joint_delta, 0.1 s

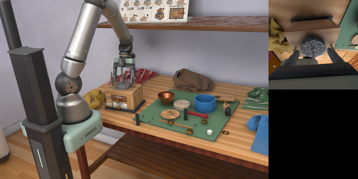R joints 32 24 34 118 -17 66 4, 390 -38 153, -37 -5 -93, 14 -99 0, 94. Torso joints 511. Base. Camera -669 -827 649, 76 52 -39, 53 -84 -8

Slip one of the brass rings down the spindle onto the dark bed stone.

R510447514477519566450500 B500500500
